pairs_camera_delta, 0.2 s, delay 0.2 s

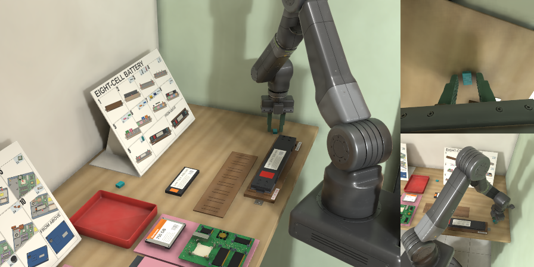R 270 -20 1727, 1 87 48, 100 1 -3, 31. Base. Camera 842, -1 -87 -49

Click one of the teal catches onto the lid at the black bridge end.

position x=+1 y=+1 z=+0 grip=-24
